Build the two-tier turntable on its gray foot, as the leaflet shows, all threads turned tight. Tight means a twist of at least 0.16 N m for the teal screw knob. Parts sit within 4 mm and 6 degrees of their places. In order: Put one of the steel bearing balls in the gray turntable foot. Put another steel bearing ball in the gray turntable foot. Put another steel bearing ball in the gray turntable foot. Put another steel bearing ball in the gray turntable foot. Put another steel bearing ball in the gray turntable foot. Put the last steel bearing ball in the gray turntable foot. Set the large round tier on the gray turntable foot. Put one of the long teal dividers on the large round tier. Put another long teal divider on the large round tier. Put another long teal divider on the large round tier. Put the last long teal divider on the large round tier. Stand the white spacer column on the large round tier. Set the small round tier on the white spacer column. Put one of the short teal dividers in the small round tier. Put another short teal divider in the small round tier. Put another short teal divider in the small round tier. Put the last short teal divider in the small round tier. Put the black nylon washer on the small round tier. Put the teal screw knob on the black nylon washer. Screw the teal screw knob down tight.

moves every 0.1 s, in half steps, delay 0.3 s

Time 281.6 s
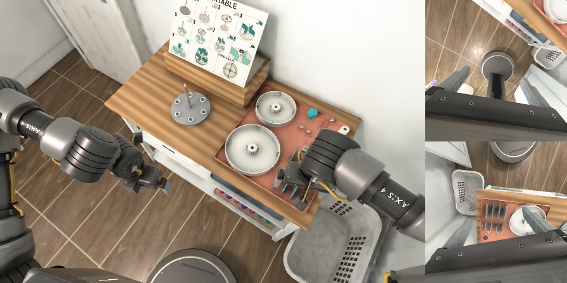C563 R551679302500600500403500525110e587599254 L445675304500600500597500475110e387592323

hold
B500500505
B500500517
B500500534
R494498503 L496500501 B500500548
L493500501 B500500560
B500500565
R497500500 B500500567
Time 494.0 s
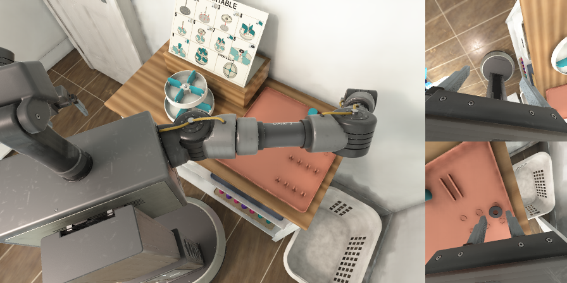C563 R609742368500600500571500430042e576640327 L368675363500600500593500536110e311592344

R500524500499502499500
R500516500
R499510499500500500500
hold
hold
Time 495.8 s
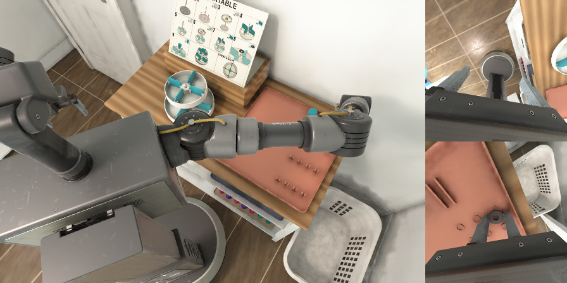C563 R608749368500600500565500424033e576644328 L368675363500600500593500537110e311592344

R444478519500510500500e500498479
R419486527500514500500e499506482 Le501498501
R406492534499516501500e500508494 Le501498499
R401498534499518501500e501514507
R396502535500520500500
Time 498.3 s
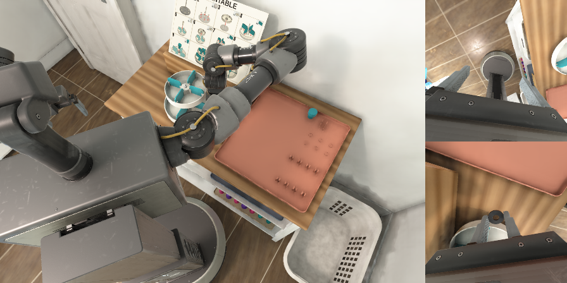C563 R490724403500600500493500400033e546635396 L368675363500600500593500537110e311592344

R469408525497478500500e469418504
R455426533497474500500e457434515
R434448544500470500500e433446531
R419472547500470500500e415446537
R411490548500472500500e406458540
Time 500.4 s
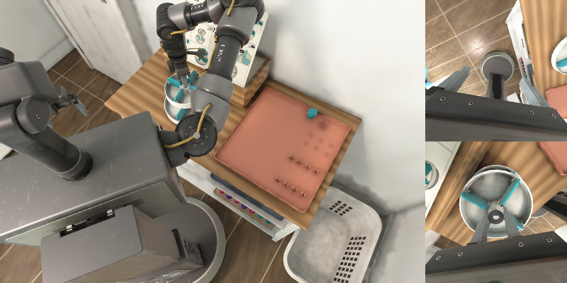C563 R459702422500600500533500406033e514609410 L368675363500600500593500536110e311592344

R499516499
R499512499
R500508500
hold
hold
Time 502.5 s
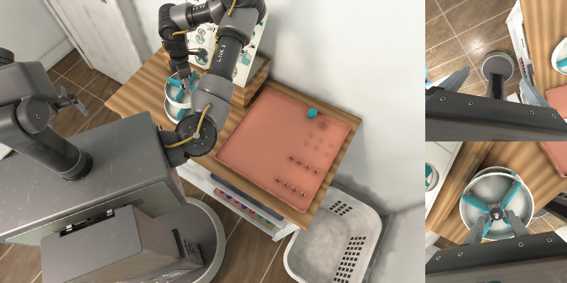C563 R462701423500600500534500406052e518608408 L368675363500600500593500536110e311592344

R588546522500490500500e555532477
R579566509500486500500
R564578493501482499500e545554484
R555584474501478499500e548570481
R550580457501474499500e554572473
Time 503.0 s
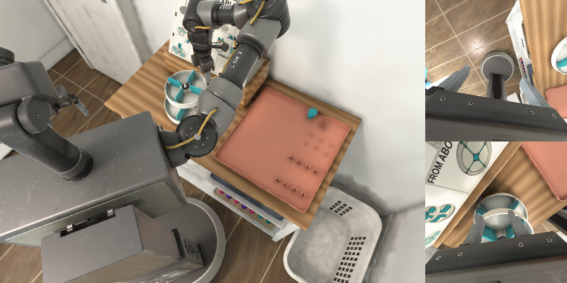C563 R483705430499600499538500408052e532614402 L368675363500600500593500536110e311592344

R548568443500470500500e550558465
R548552434500466500500e552548456
R548534434500464500500e555540447
R552520439500462500500e559532438
R555512447500462500500
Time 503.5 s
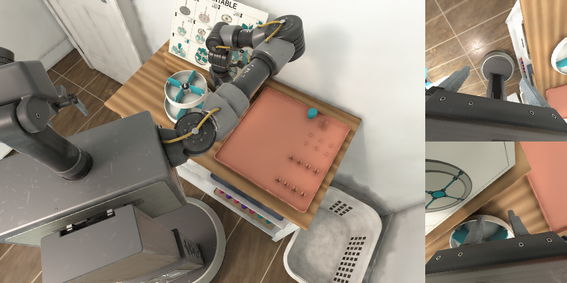C563 R498727422500600499558500419052e546631396 L368675363500600500593500537110e311592344

R560504456500464500500
R567498463500464500500
R569494469500464500500
R572492475500464500500
R579492482500464500500
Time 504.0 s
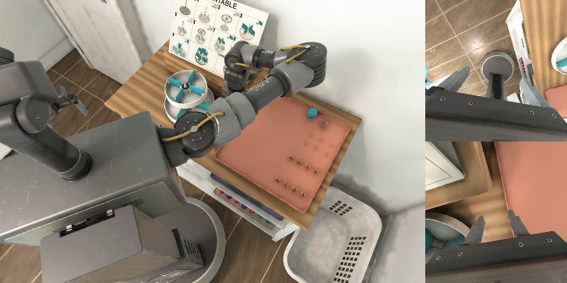C563 R513732407500600500583500444052e561639379 L368675363500600500593500537110e311592344

R581492488500464500500e526508433 Le500502500
R585492493500462500500e522492442
R589492497500462497500e516484453
R592492503501464499500e510478461 Le500500500
R593494504500464500500e507472469
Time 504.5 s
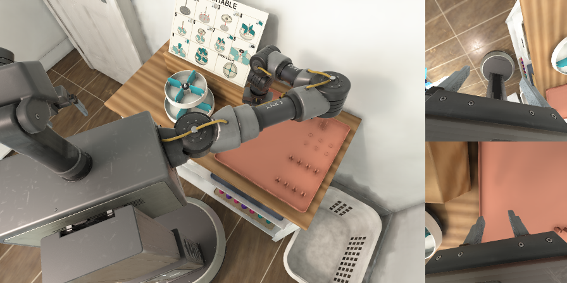C563 R534730401499600500597501475052e571645357 L368675363500600500593500536110e311592344

R597494506501462499500e504468483 Le500500500
R599496510501462499500e500468492
R600496512500464497500e499480501
R604496513501464499500
R603502515500462500500
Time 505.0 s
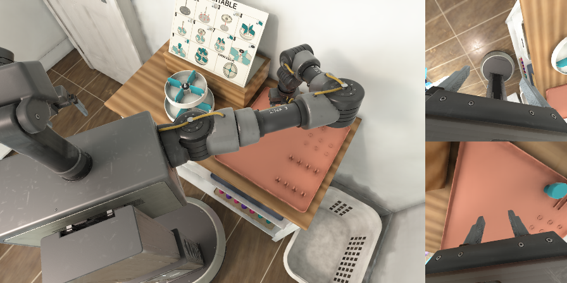C563 R562728402500600500599500514052e574636347 L368675363500600500593500537110e311592344

R600508512500464500500
R583516511501470499500
R559524508500480497500
R532528506500488497500
R513524502
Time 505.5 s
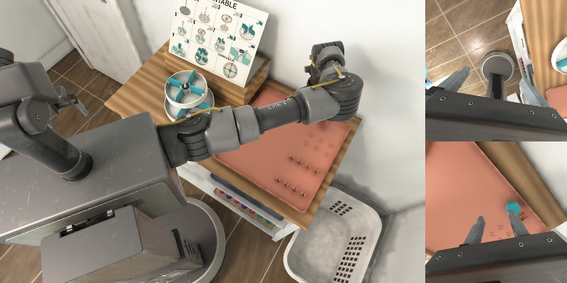C563 R587728405499600500590501543052e573636351 L368675363500600500593500536110e311592344

R503516500
R500510500500500500500
hold
R497502500
hold
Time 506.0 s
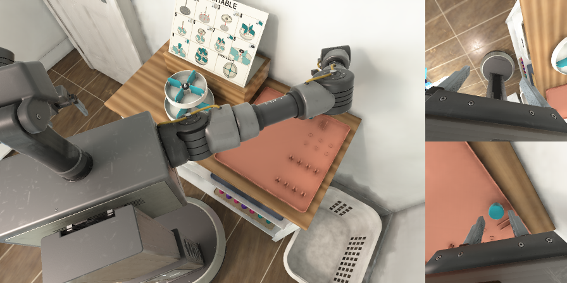C563 R596734407500600500585500552052e571638357 L368675363500600500593500536110e311592344

hold
hold
R500514500
R500530500
R500532500
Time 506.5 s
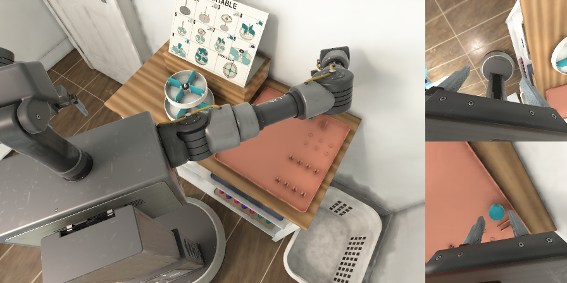C563 R596735407500600500585500552052e571639357 L368675363500600500593500537110e311592344

R500524500
R501516499
R500508500
hold
hold
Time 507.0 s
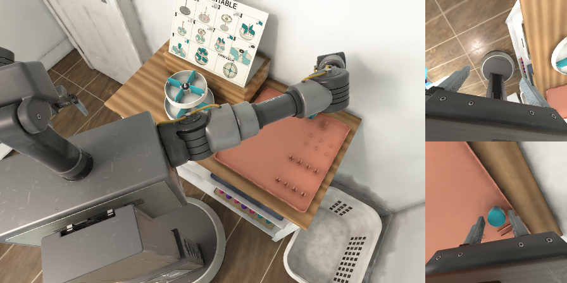C563 R596742407500600500585500552052e570640359 L368675363500600500593500536110e311592344

hold
R500500500500500500460
R500500500500500500460
R499500499500500500460
R499500499500500500461
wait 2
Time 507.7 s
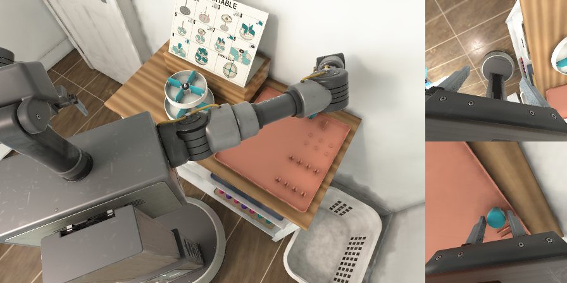C563 R596743407500600500585500552039e570641360 L368675363500600500593500537110e311592344

R500490500
R497472500
R485462498501496499500
R463464495500492500500
R436470496500486500500
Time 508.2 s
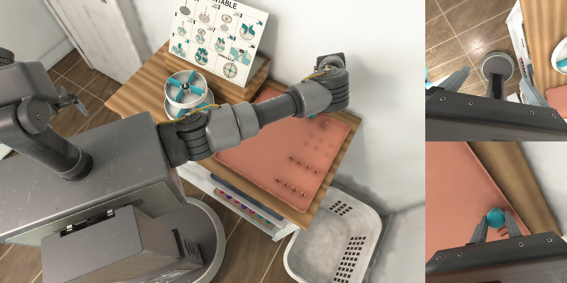C563 R596740407500600500585500552036e571640359 L368675363500600500593500537110e311592344

R411478497500482500500e510494469
R397484497500480500500e504498480
R391490496499478501500e502498493
R388496496499476501500
R388498499499476501500
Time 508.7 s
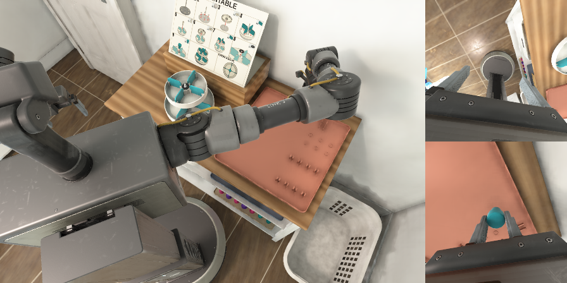C563 R580733406501600501579499562036e573636352 L368675363500600500593500537110e311592344

R388500499499474501500
R388502502499474501500
R389502506499474501500
R389504509499472501500
R390506516500470500500
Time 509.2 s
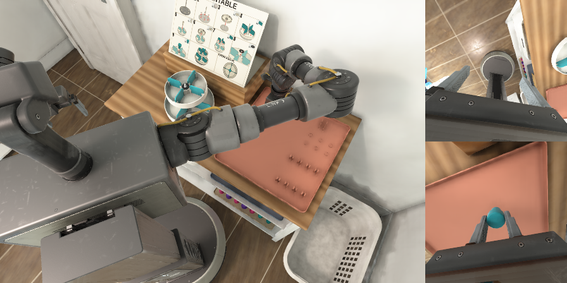C563 R547732405501600500560499580036e571638357 L368675363500600500593500537110e311592344

R393506522500466500500
R397506529499464501500
R405504538499464501500
R416498541500464500500e447518575
R432490541501462501500e450498564
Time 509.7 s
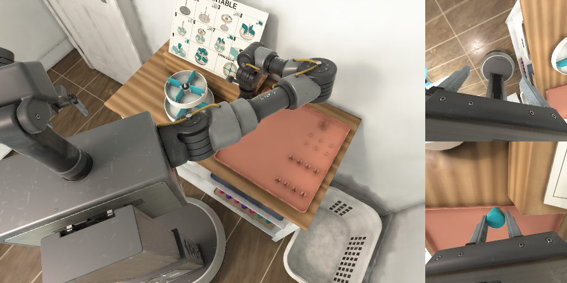C563 R520733409501600500537500593036e565645372 L368675363500600500593500537110e311592344

R446478541501462501500e458486552
R459468538500462500500e463472545
R472456534500464500500e472462534
R480446529500464500500e481460523
R483438523500462500500e485454516
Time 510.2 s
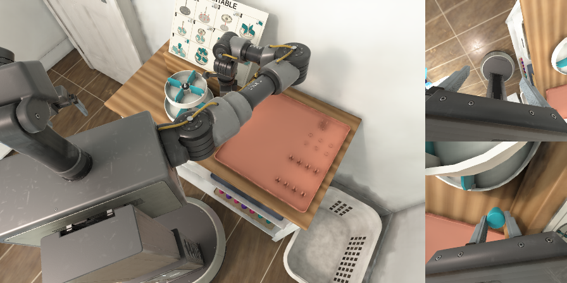C563 R499730421500600500498500600036e549646393 L368675363500600500593500537110e311592344

R485432519500462500500e482446513
R484426512500462500500e484440509
R478424506500462500500e484436506
R469424499500462500500e477430507
R456430494499462499500e463422512
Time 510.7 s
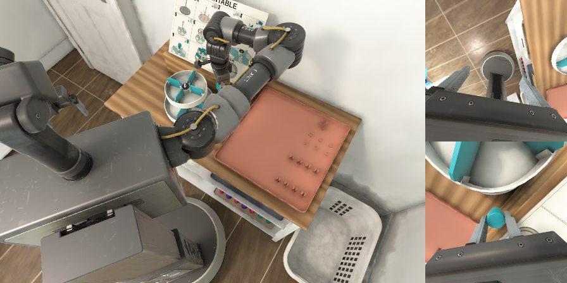C563 R495715427500600500467500594036e545635397 L368675363500600500593500536110e311592344

R441436492499464499500e451414515
R424446488500464500500e437414517
R409458483500462500500e425424522
R402474481499466501500e419448527
R409490486499472501500
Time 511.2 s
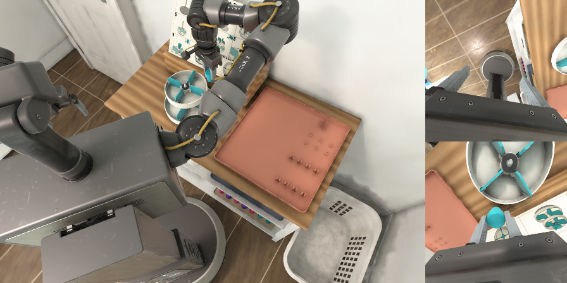C563 R481694426500600500433500574036e533610400 L368675363500600500593500537110e311592344

R428506490499478501500
R452516492499486501500
R478520496501494501500
R493516498
R499510499
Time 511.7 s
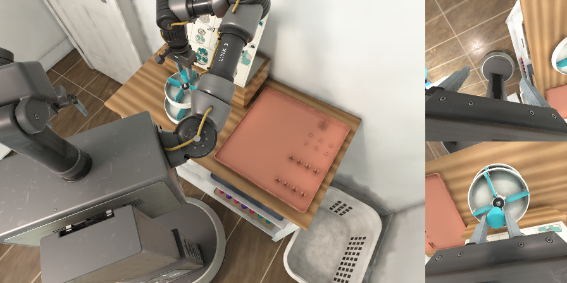C563 R460693422501600499417501556036e515603407 L368675363500600500593500537110e311592344

R500506500
hold
R500500500
hold
hold
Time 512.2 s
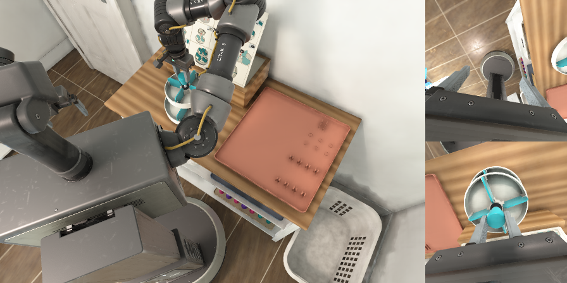C563 R459695422500600500417500555036e514605408 L368675363500600500593500536110e311592344

R501506499
R500514500
R500518500
R500516500
R500510500
R500506500
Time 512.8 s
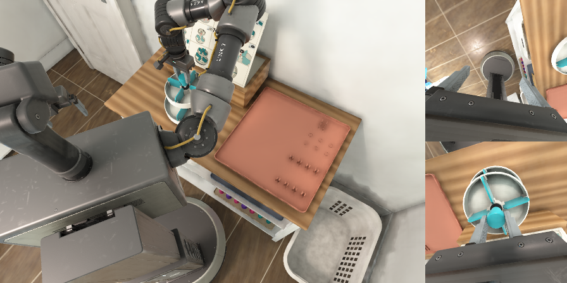C563 R459697422500600500417500555036e514606409 L368675363500600500593500537110e311592344

R500504500
hold
hold
hold
R499502499499546501500
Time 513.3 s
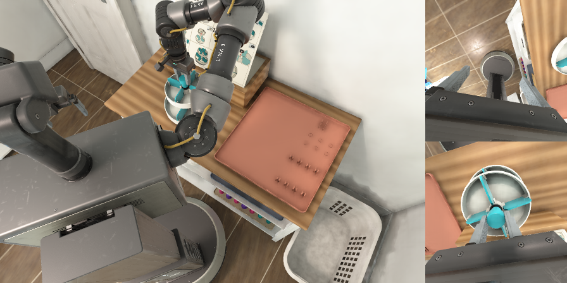C563 R459699422501600500417500555036e514607409 L368675363500600500593500537110e311592344

R499502499499592501500e503502500
R499502499500608500500
R500502500500608500500
R500502500501610501500
R499502501501612501500e503506500
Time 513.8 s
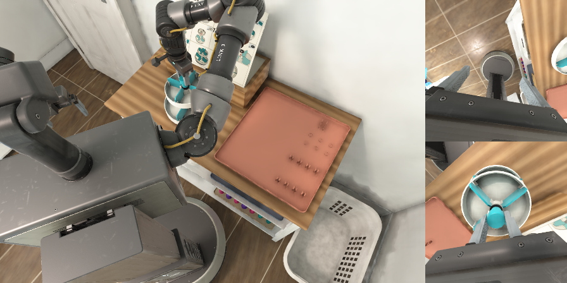C563 R459699422500600500448500585036e514607409 L368675363500600500593500537110e311592344

R499502501500612500500
R499502501500612500500
R500502503501610501500e503506500
R500502503500610500500
R500502503500610500500
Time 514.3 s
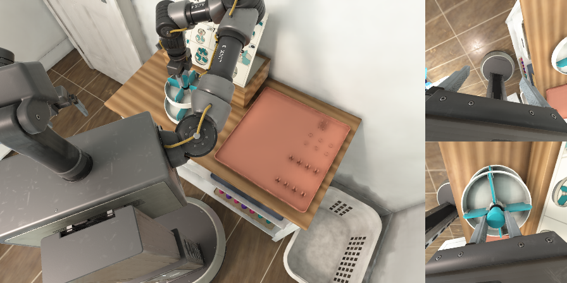C563 R459700422500600499555500584036e515610410 L368675363500600500593500536110e311592344

R500502503501610499500
R501502501501612499500e499502501
R503502503500610500500e499496499
R503502503501612499500e494484497
R503502503501610499500
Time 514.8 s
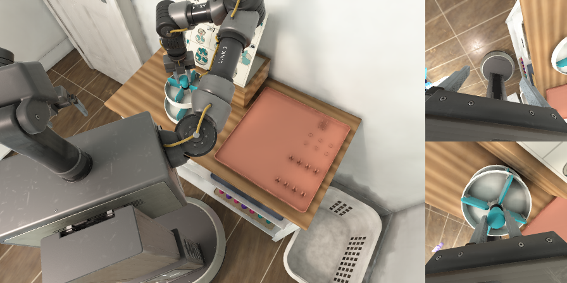C563 R459700422500600500600500507036e515611410 L368675363500600500593500536110e311592344

R503502503500612500500e499498499
R504502502499610499500
R503502500499610499500
R503502500499610499500
R503502500499610499500e499502501
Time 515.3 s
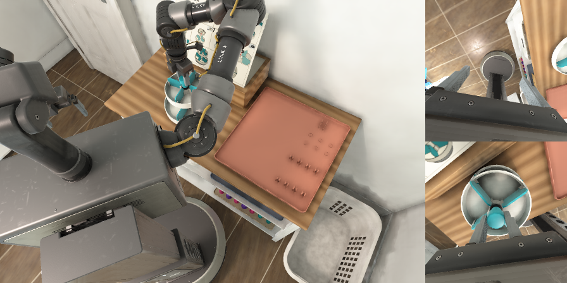C563 R459700422500600500547500412036e515610410 L368675363500600500593500536110e311592344

R503502500499608499500
R501502499499610499500e499500501
R501502499500610500500e494486497
R503502497500610500500
R501502499499602501500e501498499
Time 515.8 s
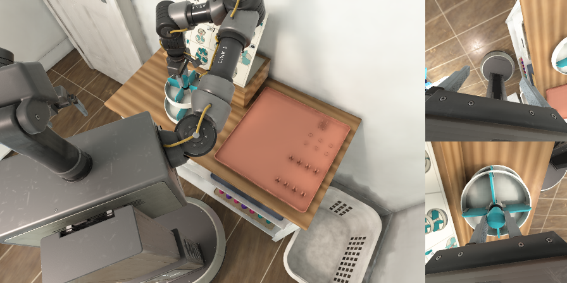C563 R459700422500600500458500409036e515611410 L368675363500600500593500537110e311592344

R501502499499564501500
hold
hold
hold
R500502497500500500512
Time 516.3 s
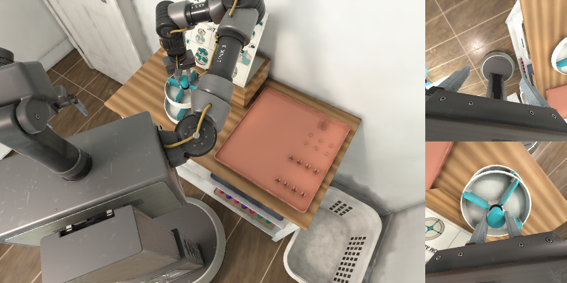C563 R459700422500600501406500467036e515609410 L368675363500600500593500537110e311592344

hold
hold
hold
R501500499
hold
R500500500500476500500
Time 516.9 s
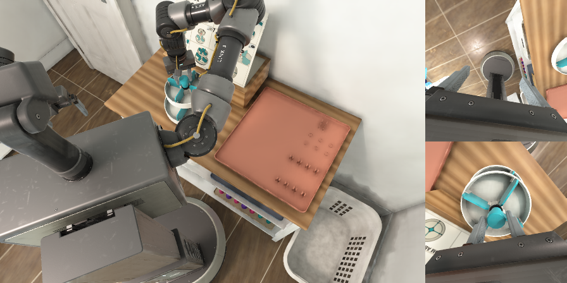C563 R459700422500600500405500468048e515610410 L368675363500600500593500536110e311592344

R500500500500432500500
R500498500500404500500
R500498500499396499500e496490498
R500500500499394499500
R500500500500392500500
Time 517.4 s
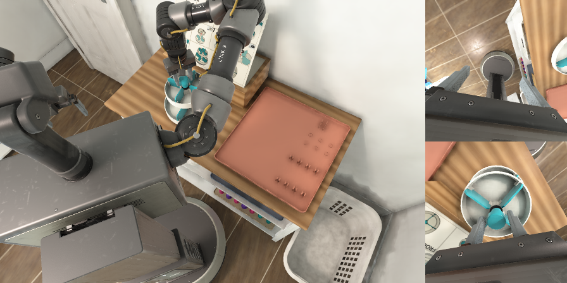C563 R459700422500600500421500438048e515610410 L368675363500600500593500536110e311592344

R500500500500394500500e499492499
R500500500500394500500
R500498500500392500500
R500498500500394500500e497492497
R500500500500394500500
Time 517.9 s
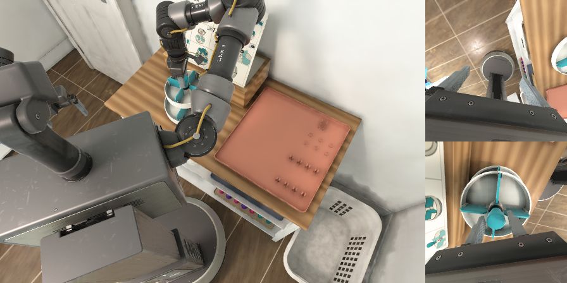C563 R459700422500600500499500400048e514608409 L368675363500600500593500537110e311592344

R499500499500394500500
R499500499500396500500e496492498
R500500500500394500500
R500498500500394500500
R500498500500392500500e497492497
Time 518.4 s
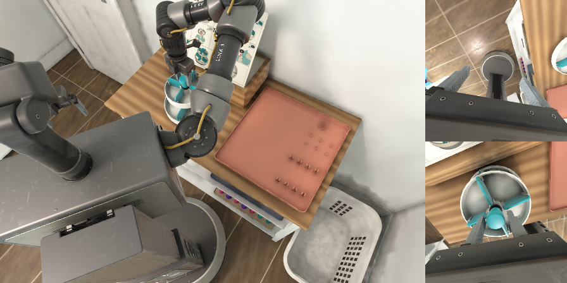C563 R459700422500600500584500446048e514607409 L368675363500600500593500536110e311592344

R500500500500394500500
R500500500500396500500e504508502
R500500500500392500500
R501500501500394500500
R500500500500394500500
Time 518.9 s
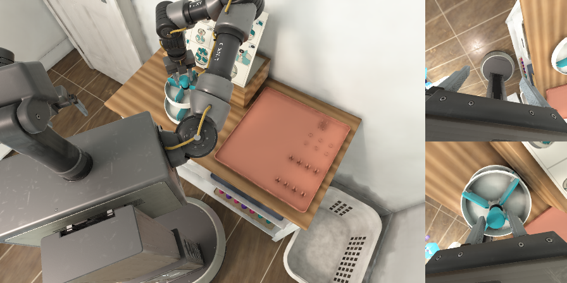C563 R459700422500600500591500542048e513605409 L368675363500600500593500536110e311592344

R500498500499394501500
R499498499499394501500
R500500500500394500500e496490498
R500500500500394500500
R499500501500394500500
